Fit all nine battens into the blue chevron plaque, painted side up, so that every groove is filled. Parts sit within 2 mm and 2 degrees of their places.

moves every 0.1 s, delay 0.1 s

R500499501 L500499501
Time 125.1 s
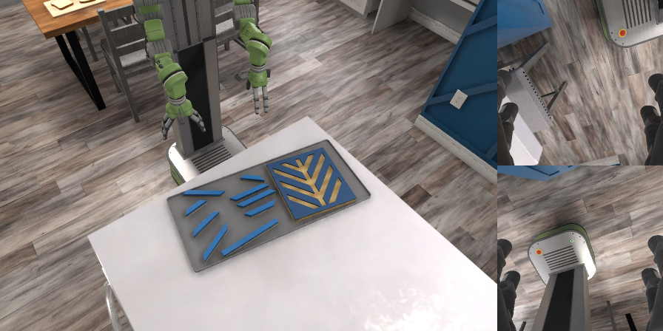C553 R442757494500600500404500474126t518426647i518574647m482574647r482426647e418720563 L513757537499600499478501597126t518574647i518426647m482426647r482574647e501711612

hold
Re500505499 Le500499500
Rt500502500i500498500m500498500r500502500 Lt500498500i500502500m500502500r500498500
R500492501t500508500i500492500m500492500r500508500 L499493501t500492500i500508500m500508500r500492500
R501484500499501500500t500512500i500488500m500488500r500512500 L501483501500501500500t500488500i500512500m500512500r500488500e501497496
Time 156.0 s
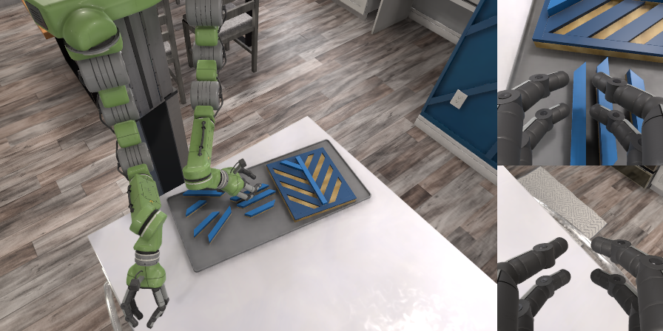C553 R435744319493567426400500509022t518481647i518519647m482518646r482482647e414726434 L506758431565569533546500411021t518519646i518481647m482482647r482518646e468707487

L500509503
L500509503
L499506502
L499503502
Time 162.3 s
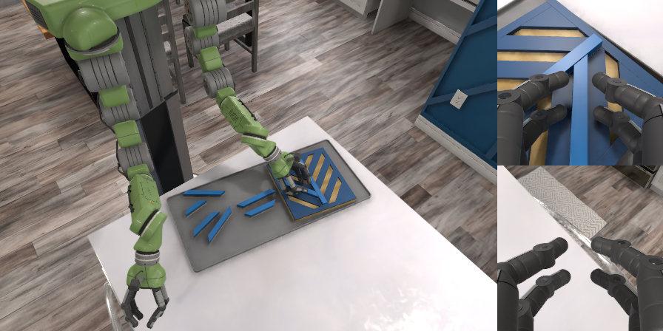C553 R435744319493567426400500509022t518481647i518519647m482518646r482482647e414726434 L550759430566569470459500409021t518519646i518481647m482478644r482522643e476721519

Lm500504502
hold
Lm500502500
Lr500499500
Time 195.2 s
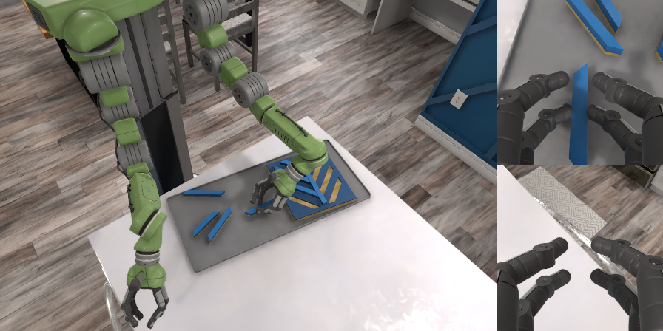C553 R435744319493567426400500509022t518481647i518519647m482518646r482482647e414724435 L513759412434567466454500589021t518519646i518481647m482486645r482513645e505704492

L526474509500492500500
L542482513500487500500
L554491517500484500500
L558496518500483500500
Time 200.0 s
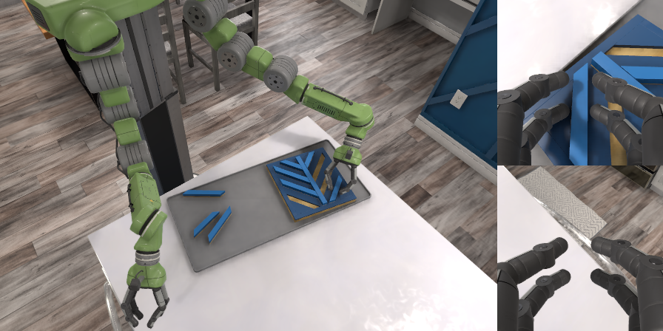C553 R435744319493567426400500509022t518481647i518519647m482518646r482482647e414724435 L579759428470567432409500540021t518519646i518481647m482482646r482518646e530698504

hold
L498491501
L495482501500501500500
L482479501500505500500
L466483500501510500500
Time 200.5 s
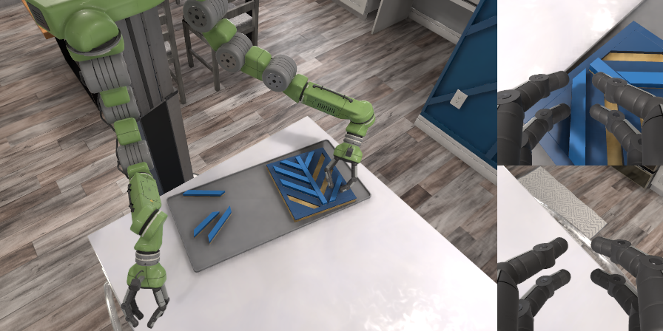C553 R435744319493567426400500509022t518481647i518519647m482518646r482482647e414724435 L578755428470567432409500541021t518519646i518481647m482482646r482518646e529697504

L451489499501514500500e476510499
L441494498501517500500
L436499499501519500500
L436499499501519500500
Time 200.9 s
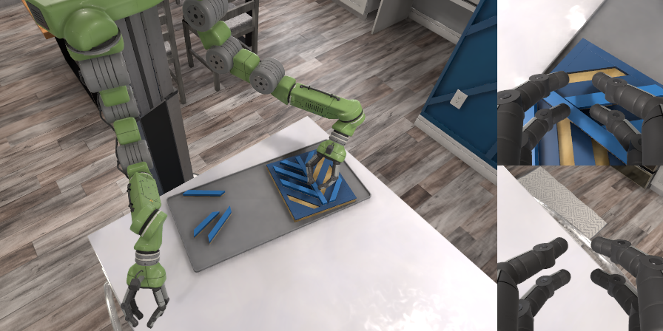C553 R435744319493567426400500509022t518481647i518519647m482518646r482482647e414724435 L557751428458568441419501558021t518519646i518481647m482482646r482518646e519701505

L437499499501519499500
L437500499501519499500
L436500499501520500500
L436500500502520500500
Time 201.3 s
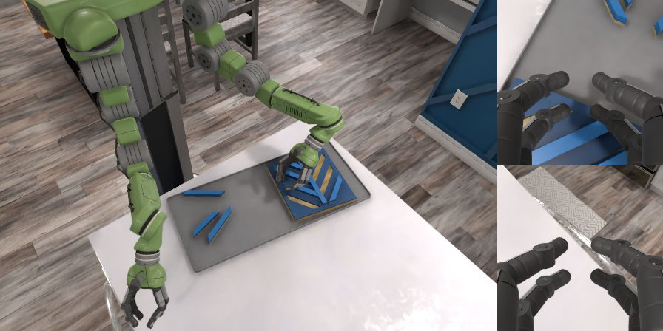C553 R435744319493567426400500509022t518481647i518519647m482518646r482482647e414724435 L531751428446570454437501577021t518519646i518481647m482482646r482518646e506704505

L436500500501520500500
L435500499501519500500
L435500499501519499500
L436500500501519499500e477503496
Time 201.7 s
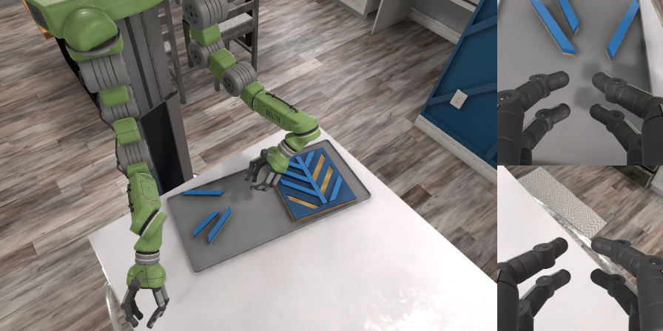C553 R435744319493567426400500509022t518481647i518519647m482518646r482482647e414724435 L501751428436572474462500593021t518519646i518481647m482482646r482518646e493704505

L437500500500519499500e479503496
L438500499500519500500e480501494
L442501500500517500500e483500493
L449504501500515499500e485502494
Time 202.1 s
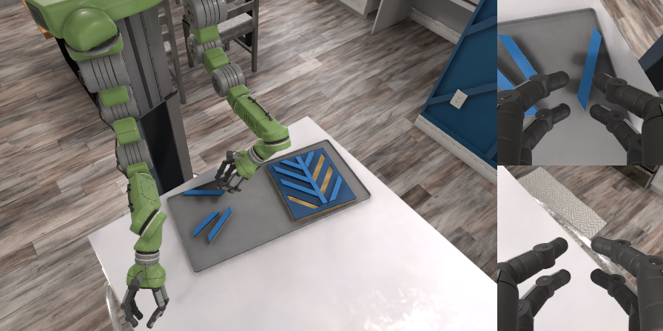C553 R435744319493567426400500509022t518481647i518519647m482518646r482482647e414724435 L479751429433574489485500599021t518519646i518481647m482482646r482518646e486705504

L459507501500512499500e488503494
Re500500499 L468510501500510500500e491506493
L480513501500506500500
L490512501500503500500
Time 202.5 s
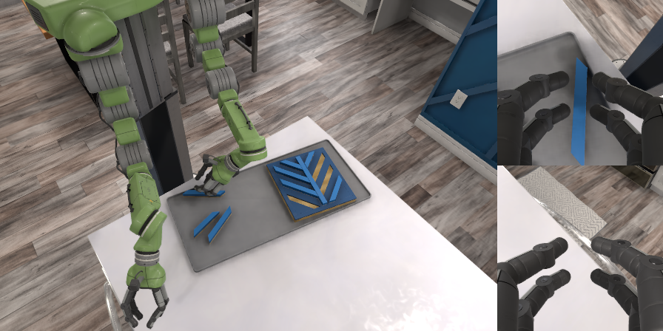C553 R435744319493567426400500509022t518481647i518519647m482518646r482482647e414724435 L463756429433575501502500600021t518519646i518481647m482482646r482518646e480707502

L496508501
hold
hold
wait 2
L500499502
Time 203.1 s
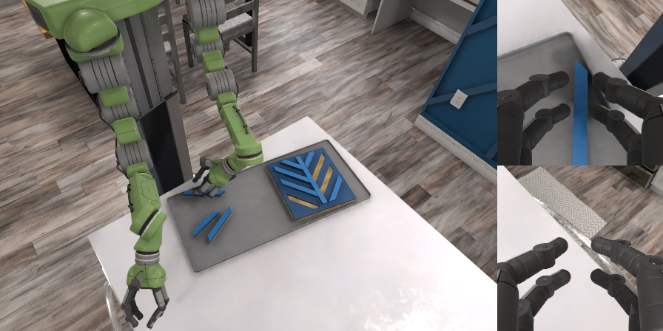C553 R435744319493567426400500509022t518481647i518519647m482518646r482482647e414724435 L462758429433575502503500600021t518519646i518481647m482482646r482518646e479708502

L501499502
hold
hold
L500500502
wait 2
L500504502
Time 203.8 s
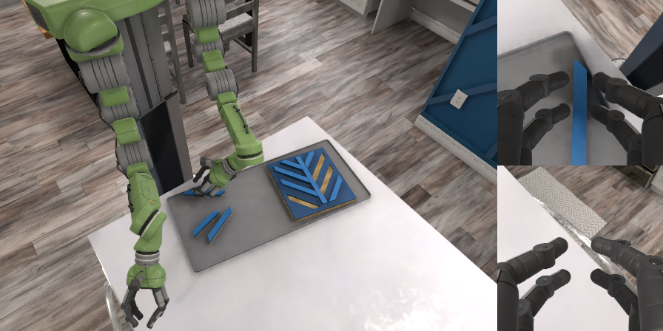C553 R435744319493567426400500509022t518481647i518519647m482518646r482482647e414724435 L462758430433575502502500600021t518519646i518481647m482482646r482518646e479708502

L500509502
L500510502
L500509501
L500507501
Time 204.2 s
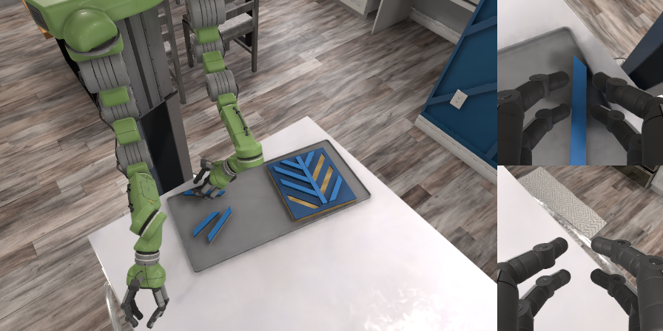C553 R435744319493567426400500509022t518481647i518519647m482518646r482482647e414724435 L462761430433574502502500600021t518519646i518481647m482482646r482518646e479710502

L500505501
L500502501
hold
hold
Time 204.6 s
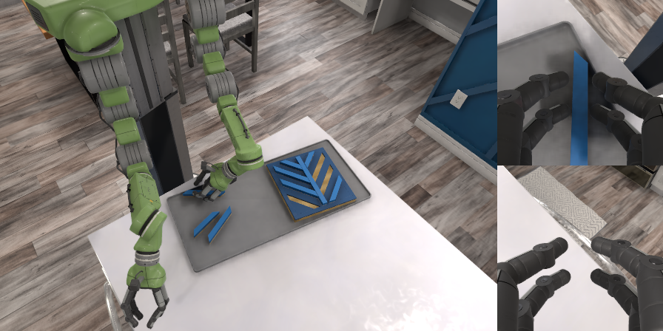C553 R435744319493567426400500509022t518481647i518519647m482518646r482482647e414724435 L462763429433574502502500600021t518519646i518481647m482482646r482518646e480710502

hold
Lm500516494r500484495
Lm500518493r500482493
Lm500517492r500483492
Lm500517492r500483492
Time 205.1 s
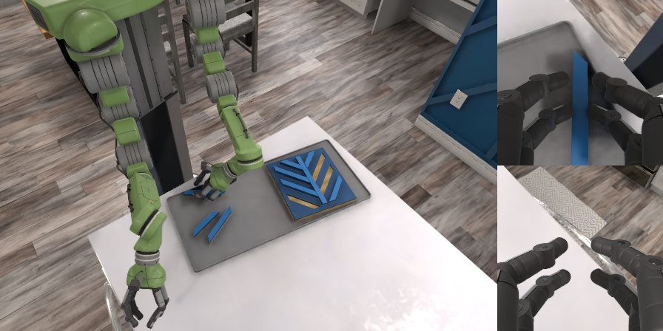C553 R435744319493567426400500509022t518481647i518519647m482518646r482482647e414724435 L462763430433575502502500600021t518519646i518481647m482486645r482514645e479711502

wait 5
L500493502
L501485502
L505476502500499500500
L511472503500497501500
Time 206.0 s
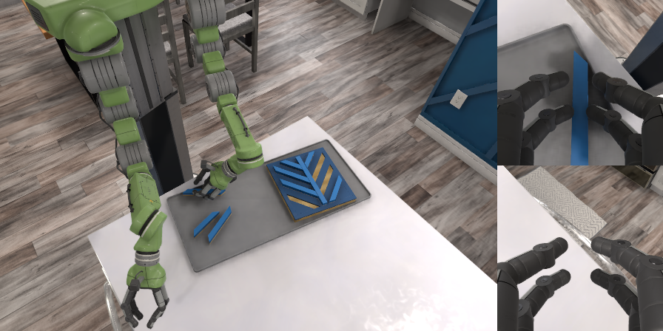C553 R435744319493567426400500509022t518481647i518519647m482518646r482482647e414724435 L462760430433575502502500600021t518519646i518481647m482487645r482514645e480708502

L529475505500491501500
L546483507500486500500
L557492509500483500500
L562497510500481500500
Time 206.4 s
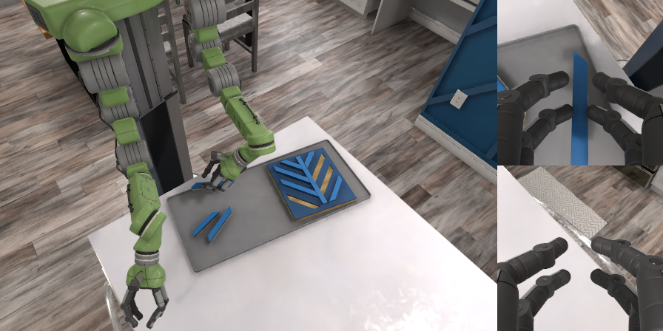C553 R435744319493567426400500509022t518481647i518519647m482518646r482482647e414724435 L473751430433574494491500600021t518519646i518481647m482487645r482514645e483705505

L563499510500480500500
L563499509500481499500
L563500509500481499500
Re500499499 L563500509500480499500e522503503
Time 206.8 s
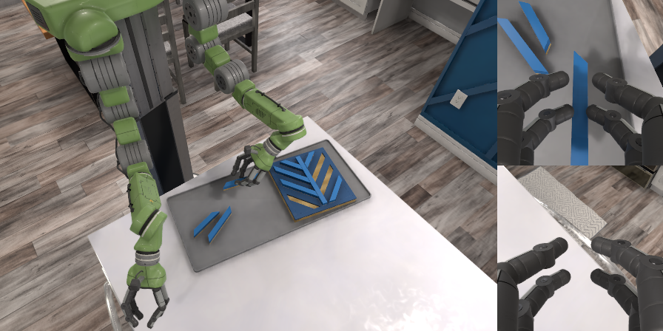C553 R435744319493567426400500509022t518481647i518519647m482518646r482482647e414724435 L503750433438574474461500592021t518519646i518481647m482487645r482514645e492704508

L563500510500480499500
L563499509500480499500
L563499509500481499500
L563500509500481499500
